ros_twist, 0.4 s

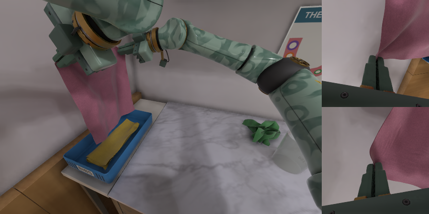R 717 -111 371, 67 70 -24, -65 41 -63, 2. L 567 42 373, 64 63 -43, -31 -30 -90, 2. Base. Head -25 32. Camera 227 -38 424, 77 -36 -53, -42 -91 0

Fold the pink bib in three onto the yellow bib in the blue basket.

right_twist: {linear: {x: 0.000, y: 0.000, z: 0.000}, angular: {x: 0.00, y: 0.00, z: 0.00}}
right_gripper: {position: 0.004}
left_twist: {linear: {x: 0.000, y: 0.000, z: 0.000}, angular: {x: 0.00, y: 0.00, z: 0.00}}
left_gripper: {position: 0.003}
cmd_vel: {linear: {x: 0.000, y: 0.000}, angular: {z: 0.000}}
head: {pan: 0.00, tilt: 0.00}
